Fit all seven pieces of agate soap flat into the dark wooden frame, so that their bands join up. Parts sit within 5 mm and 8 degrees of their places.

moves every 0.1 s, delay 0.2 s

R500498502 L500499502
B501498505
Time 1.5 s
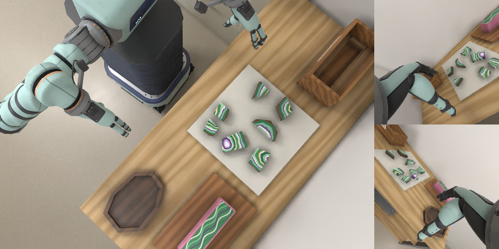C581 R446690282500600500581500442081t513490603i518589604m503590605e372694285 L532682339500600500419500559081t513510603i518411604m503410605e544657419

B503492517
B507484532
L499499498 B511476546
B513471557
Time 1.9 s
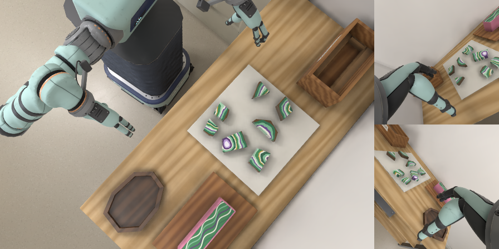C581 R453689280500600500585500447081t513490603i518589604m503590605e378694278 L535682342500600500415500553081t513510603i518411604m503410605e542657421

B514468565
B516467568
B516468566
R500498503 B514470561
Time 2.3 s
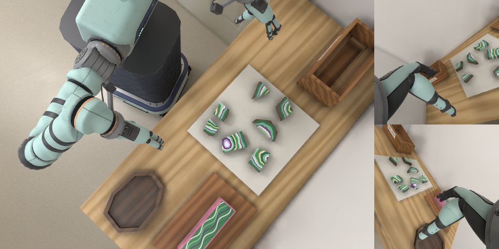C581 R473690270500600500593500463081t513490603i518589604m503590605e401694255 L542682346500600500407500537081t513510603i518411604m503410605e535657426

B511475552
B508481539
B505488523
hold
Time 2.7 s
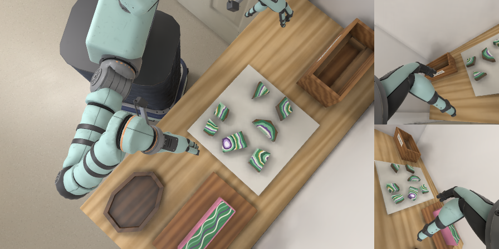C581 R492690266500600500598500478081t513490603i518589604m503590605e424694240 L549683352500600500402500522081t513510603i518411604m503410605e528657431

hold
B500500500
R498496501 L498496501
R498491499e498493500 L498491499e493488500
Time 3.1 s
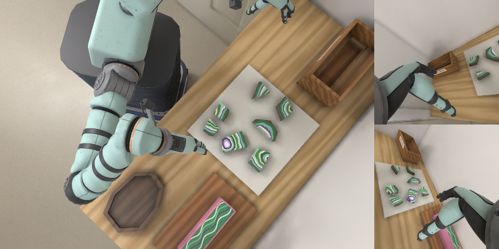C581 R494689267500600500598500480081t513490603i518589604m503590605e426694239 L549682354500600500402500520081t513510603i518411604m503410605e528657431

R498485500500500499500e495484501 L498484500500500499500e488477502
R496479503e493477502 L496478503e487473503
R496475504e495474502 L496475504e488474501
R498473502e497473502 L499474503e489475499
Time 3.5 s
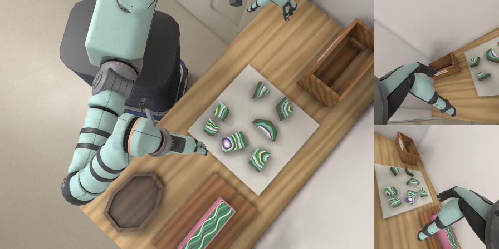C581 R493683266501600500598499480081t513490603i518589604m503590605e424688239 L548676353501600500402501520081t513510603i518411604m503410605e523648432

R500476501e496475502 L501477501e492477499
R500480501e494476502 L501480500e493478499
R500480501e494476502 L500481500e493479500
R499478501e495476502 L499479502e494479500
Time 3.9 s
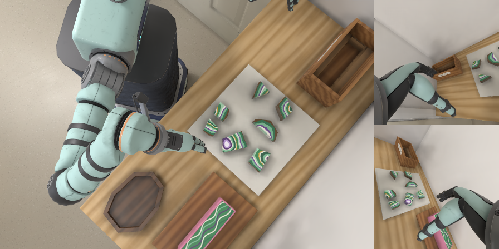C581 R493673266501600500598499480081t513490603i518589604m503590605e422677240 L548665353500600500402500520081t513510603i518411604m503410605e518637432

R499478502e495476502 L499478502e494479500
R499480502e494476502 L499480502e494479499
R499480501e494476502 L499481501e495480499
R500479501e495475502 L500480501e495480499
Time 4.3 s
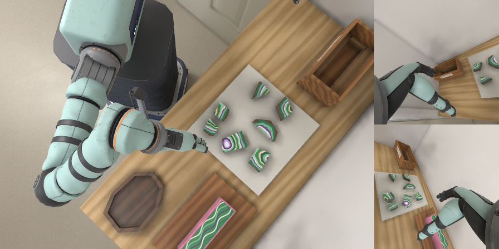C581 R493664266501600500598499480081t513490603i518589604m503590605e420666241 L548656353501600500402501520081t513510603i518411604m503410605e515627431

R500479501e496475502 L500479501e495480499
R500478501e496476502 L500479502e495480499
R500479502e496476502 L500479502e495480499
R499480502e496477502 L500481501e496481498
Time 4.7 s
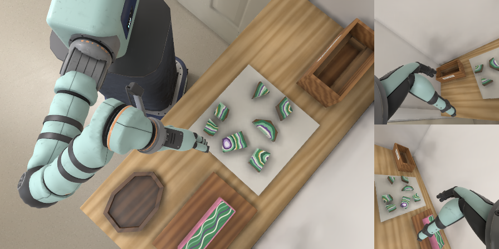C581 R493655266501600500598500480081t513490603i518589604m503590605e418655242 L548648353501600500402500520081t513510603i518411604m503410605e512618431

R499479501e497477502 L500481501e497481498
R500479501e497476502 L500479501e497481498
R500481501500500500500e497477501 L500481501e497481499
R500486501e497480500 L501487502e498482500
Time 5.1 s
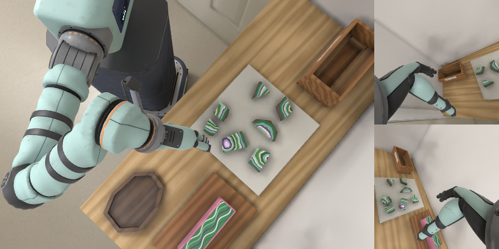C581 R494647266501600500598500480081t513490603i518589604m503590605e416644242 L549639353500600500402500520081t513510603i518411604m503410605e510609430

R500491502e498487500 L500492502500500501500e499488499
R500496502500500500500e500495500 L500497501
Re502500500
hold
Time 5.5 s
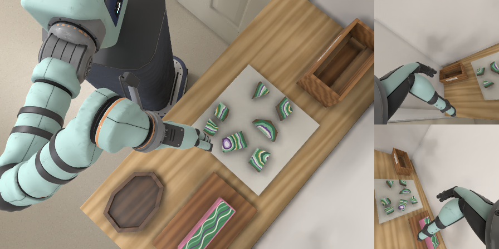C581 R494643266500600500598500480081t513490603i518589604m503590605e415638242 L549636353499600500402499520081t513510603i518411604m503410605e510604430

hold
hold
hold
R500498498500501499500
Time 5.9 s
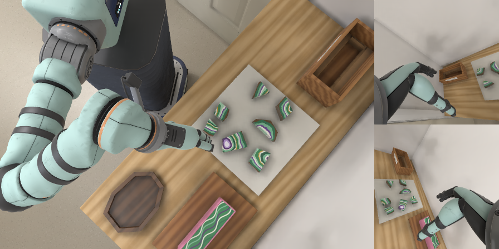C581 R494643266500600500598500480081t513490603i518589604m503590605e415638242 L549636353499600500402499520081t513510603i518411604m503410605e510604430

R503501492500502497500
R507506484499504494500e500515496
R513510477499506491500e502525493
R518513474499507488500e505533492
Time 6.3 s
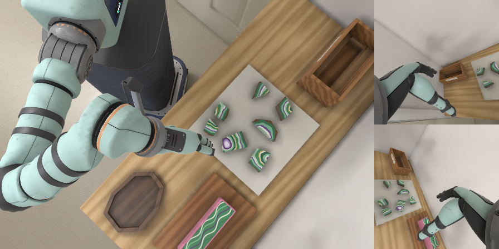C581 R497646260506600500597494475081t513490603i518589604m503590605e415642241 L549636353500600500402499520081t513510603i518411604m503410605e510604430

R524518474498506487500e508539492
R533522479497504486500e517542493
R543523489496502484500e527547496
R554522504494498482500e538550499
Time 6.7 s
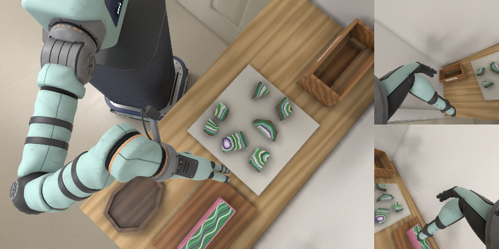C581 R508653250523597497592477468081t513490603i518589604m503590605e419658238 L549636353500600500402500520081t513510603i518411604m503410605e510604430

R564517525491493481500e552548505
R569514546492491481500e563548513
R567515562498491482500e568549524
R561517573503491486500e568547535
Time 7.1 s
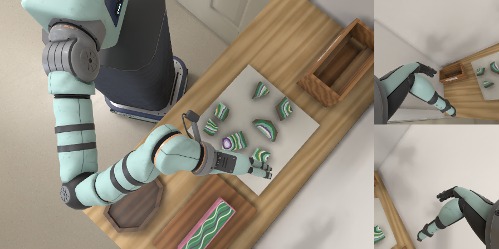C581 R536662259548587491585451479081t513490603i518589604m503590605e441678240 L549636353500600500402500520081t513510603i518411604m503410605e510604430

R552530569507496497500e563542545
R541556554510503513500e553539551
R529572546510507524500e543534553
R518571549507506527500e536527553
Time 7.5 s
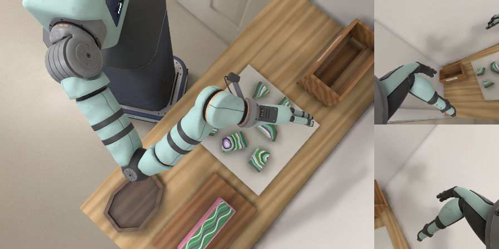C581 R560679286549587502585452477081t513490603i518589604m503590605e468696259 L550636353500600500402499520081t513510603i518411604m503410605e510604430

R509561552503504525500e530520552
R502548551499502521500e524514548
R498535546497500517500e518509541
R496524538497499513500e513505533
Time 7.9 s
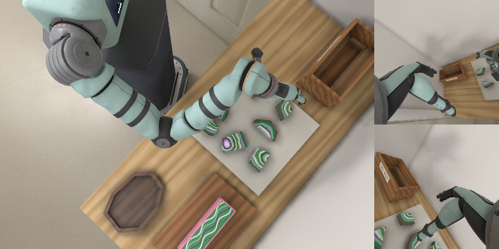C581 R564707308514599504594488470081t513490603i518589604m503590605e481706281 L550636353500600500402499520081t513510603i518411604m503410605e510604430

R495515527497499508500
R497507514498500504500
R498501504
R498499501
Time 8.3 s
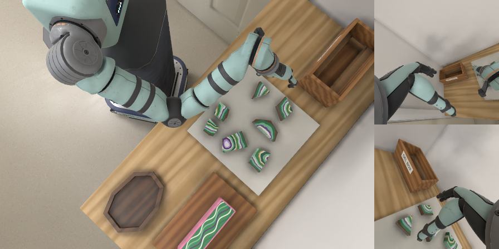C581 R562715320500600500596499470081t513490603i518589604m503590605e485708292 L549636353500600500402500520081t513510603i518411604m503410605e510604430

hold
R499498500
hold
hold
hold
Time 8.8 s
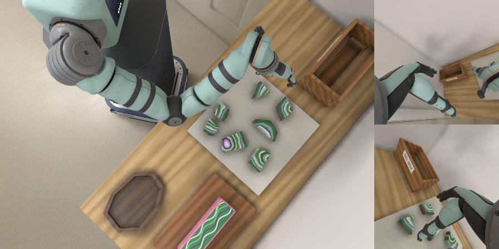C581 R562715320500600500596500470081t513490603i518589604m503590605e485708292 L549636353499600500402499520081t513510603i518411604m503410605e510604430

R498497501
hold
hold
R499506500t500501501i500499501m500498500
R499517500t500507501i500493501m500493500
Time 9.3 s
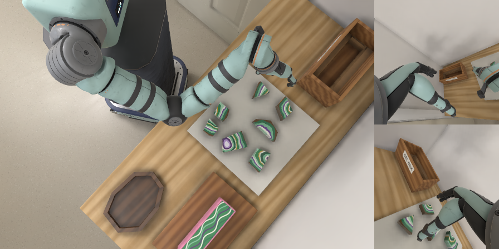C581 R562715321500600500596500470081t513490603i518589604m503590605e485708293 L549636353500600500402499520081t513510603i518411604m503410605e510604430

R498529500t500511501i500488501m500488500
R498539500t500507501i500490500m500488500
R499543500t500505500m500495500
R499541500t500505500i500500499m500497500
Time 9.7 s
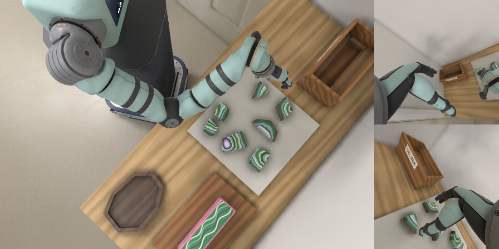C581 R562728321500600500595500470066t513499605i518577606m503579605e480712291 L549636353500600500402499520081t513510603i518411604m503410605e510604430

R499531500i500499500m500498500
R499519501t500516500i500491500m500493499
R498509501t500505500i500497500m500498500
Rt500497500i500502500m500501500
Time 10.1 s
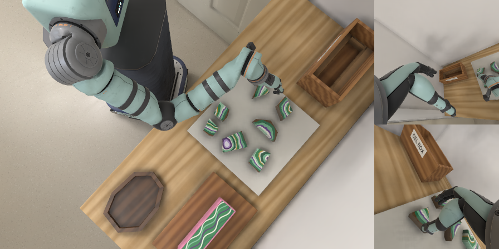C581 R562742320500600500595500470055t513506605i518573606m504574605e477715290 L549636353500600500402499520081t513510603i518411604m503410605e510604430

Rt500493500
hold
hold
hold
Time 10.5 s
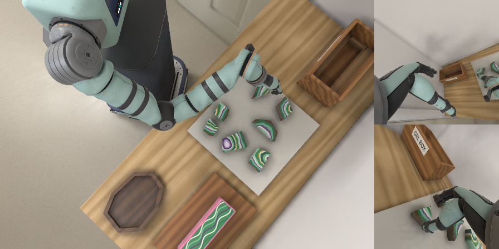C581 R562743320500600500596500470058t513504605i518575606m503575605e476715290 L549636353500600500402499520081t513510603i518411604m503410605e510604430

R500506501
R500514501500500501500
R500517500
R499515500
R499508501
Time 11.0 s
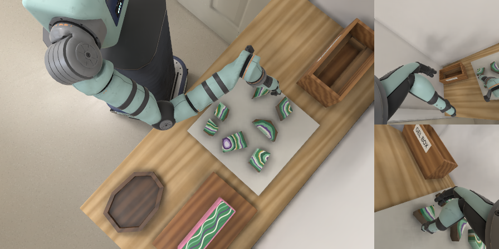C581 R562749321499600500595501470058t513504605i518575606m503575605e476716291 L549636353500600500402499520081t513510603i518411604m503410605e510604430

R499501501e501498497
hold
hold
Rt500501500i500499500m500497501
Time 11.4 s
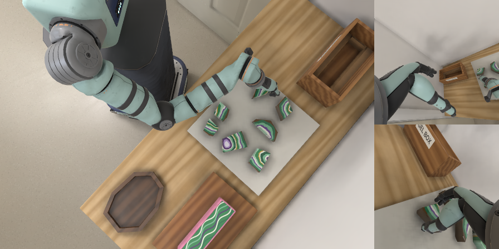C581 R562751321499600500596501470058t513504605i518575606m503575605e476716290 L549636353500600500402499520081t513510603i518411604m503410605e510604430

Rt500507500i500493500m500492501
Rt500511500i500489500m500488500
Rt500510500i500490500m500489500
Rt500508500i500496500m500494500
Rt500499500m500499500
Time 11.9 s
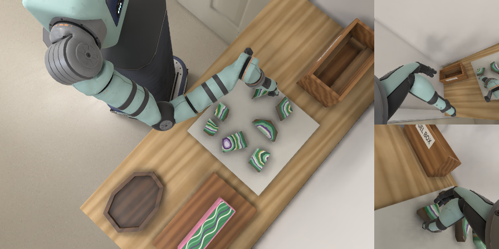C581 R562751321499600500596501470042t513511605i518567606m503566606e476716290 L549636353500600500402499520081t513510603i518411604m503410605e510604430

Rt500504499i500496499m500499499
Rt500510498i500492498m500497498
R499498500t501514497i500491498m500496498
R499493500t501512498i499493499m500495499
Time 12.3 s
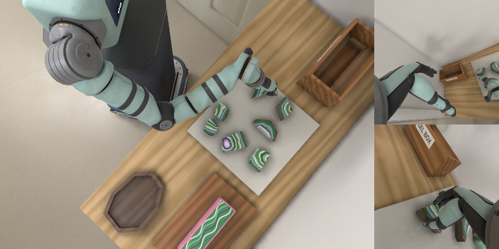C581 R562751321499600500596501470038t513513605i518563605m503564605e476716290 L549636353500600500402499520081t513510603i518411604m503410605e510604430

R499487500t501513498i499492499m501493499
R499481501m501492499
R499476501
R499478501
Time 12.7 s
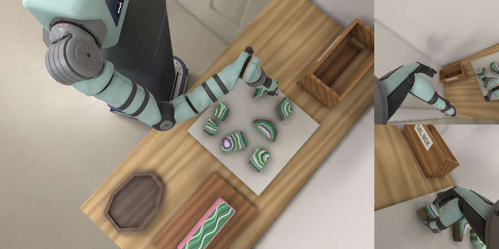C581 R562747321499600500596501470036t513514604i518562605m503563605e476715290 L549636353499600500402499520081t513510603i518411604m503410605e510604430

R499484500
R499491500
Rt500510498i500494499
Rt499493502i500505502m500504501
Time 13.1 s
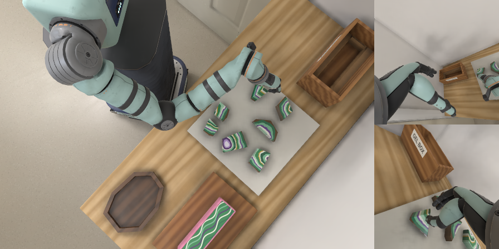C581 R562740321499600500596501470018t514526603i517555604m504557604e478714290 L549636353500600500402499520081t513510603i518411604m503410605e510604430

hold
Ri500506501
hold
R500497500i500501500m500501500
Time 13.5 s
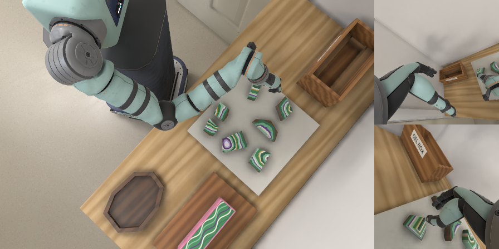C581 R562740321499600500596501470029t513519605i518560606m504561605e478714290 L549636353500600500402499520081t513510603i518411604m503410605e510604430

R503493496500503500500t500493500i500507500m500506500
R507489491500506500500t500488500i500512500m500512500
R518492481500512499500t500484500i500516500m500516500
R527499472500518499500t500486500i500513500m500513500
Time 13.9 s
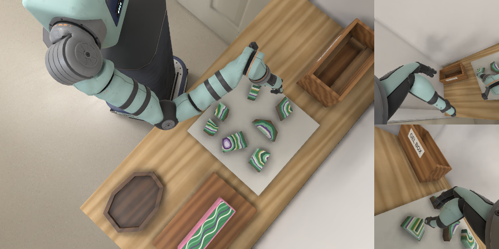C581 R564738318499600500594501466041t513513605i518567606m504566605e479713291 L549636353500600500402500520081t513510603i518411604m503410605e510604430

R530505469500520499500
R528509471499519499500
R519510479499514499500
R510509488500508499500
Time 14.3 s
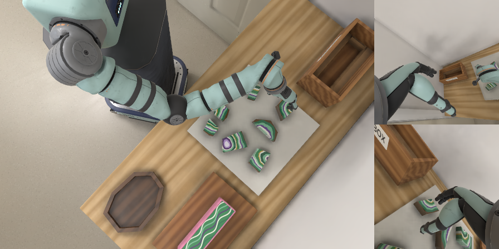C581 R577740306500600500581501441068t513499605i518579606m503579605e487705295 L550636353500600500402499520081t513510603i518411604m503410605e510604430

R503505495
R500500499
R499499500499500500500
hold
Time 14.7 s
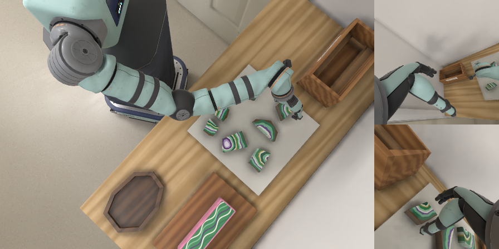C581 R580743303500600500577500436068t513498605i518579606m503579605e490703296 L549636353500600500402500520081t513510603i518411604m503410605e510604430

hold
R499503500
R500508500
R500511500
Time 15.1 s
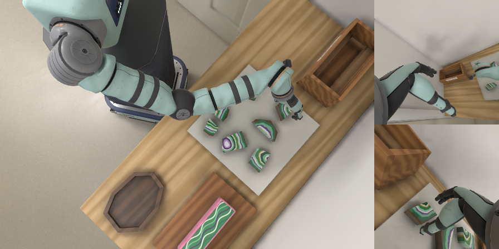C581 R580744303500600500577500436068t513498605i518579606m503579605e490703296 L549636353499600500402499520081t513510603i518411604m503410605e510604430

R499512500
R498511500
R498508500
R499504500
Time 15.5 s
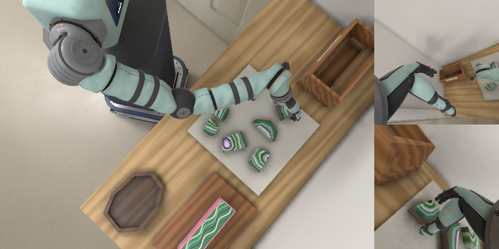C581 R580750302500600500577500436068t513498605i518579606m503579605e490704297 L549636353500600500402499520081t513510603i518411604m503410605e510604430

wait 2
Rt500501500i500499500m500497500
Rt500507500i500493500m500492500
Rt500510500i500489500m500489500
Rt500510500m500495500
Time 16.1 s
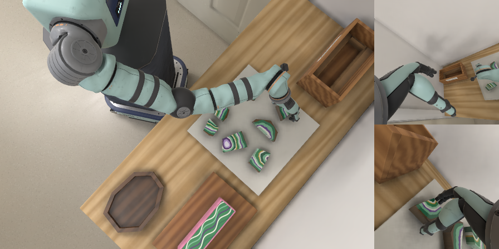C581 R580752302500600500577500436066t513499605i518579606m503578605e490704298 L549636353500600500402499520081t513510603i518411604m503410605e510604430

Rt500502500i500497500m500496500
Rt500498500i500501500m500499500
Rt500504500i500497500m500498500
Rt501510499i500493499m500497499
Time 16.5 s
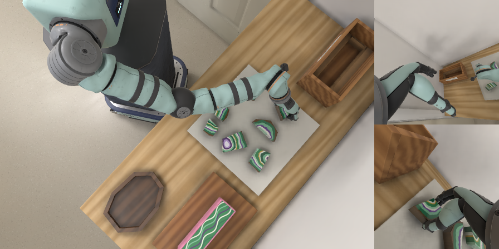C581 R580752302500600500577500436051t513506605i518570606m504569605e490704298 L549636353500600500402499520081t513510603i518411604m503410605e510604430

Rt501513499i500492499m500496499
R498493501m500496499
R498487501t500514499i500490499m500494499
R499481500
R499476500e503493495
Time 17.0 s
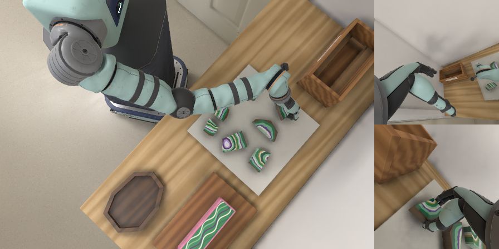C581 R580749303500600500577500436047t513508605i518569605m504568605e489704297 L549636353499600500402499520081t513510603i518411604m503410605e510604430

R499478501
R499484501
R499491500
hold
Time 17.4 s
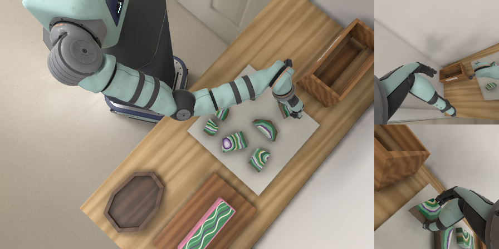C581 R580741302500600500577500436047t512508605i518569605m504567605e490702296 L549636353500600500402499520081t513510603i518411604m503410605e510604430

hold
hold
R495490499
R490482496500499500500
R477482487t502514498i499491499
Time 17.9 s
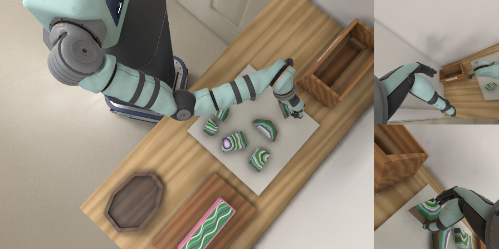C581 R579738302500600500577500436047t512508605i518568605m504567605e490702295 L550636353499600500402499520081t513510603i518411604m503410605e510604430

R464485479500498500500
R455491473500497500500
R450497469500497500500e459522469
R448499468500497501500e456518469
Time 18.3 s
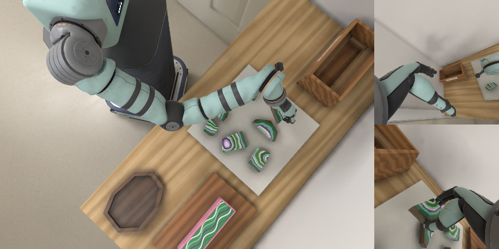C581 R566733294501600500579499438047t513508604i518569605m503567605e479711286 L549636353499600500402499520081t513510603i518411604m503410605e510604430

R447500469500497501500e454515472
R447500469500497501500e451511473
R448500469500496501500e450505473
R448500469500496501500
